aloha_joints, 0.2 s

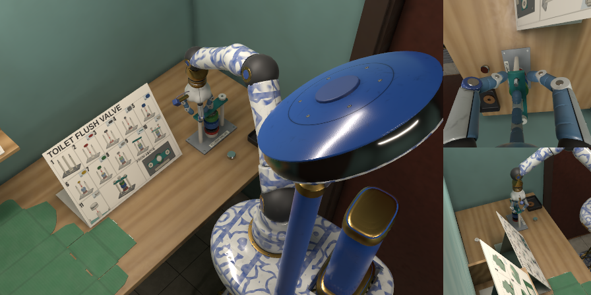R joints 44 42 25 86 -21 56 30, 530 -242 165, 0 -1 -100, 74 -68 1, 38, tips 0 -27 147, 24 14 147, -23 13 146. Torso joints 582. Base. Camera -244 680 1472, 37 -50 -78, -80 -59 0
[0.766, 0.739, 0.440, 1.501, -0.361, 0.977, 0.518, 0.27, 0.000, -0.027, 0.147, 0.024, 0.014, 0.147, -0.023, 0.013, 0.146, 0.582, 0.000, 0.000, 0.000]

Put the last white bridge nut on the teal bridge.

[0.764, 0.741, 0.437, 1.498, -0.358, 0.978, 0.527, 0.20, 0.000, -0.022, 0.147, 0.019, 0.011, 0.147, -0.019, 0.011, 0.147, 0.582, 0.000, 0.000, 0.000]
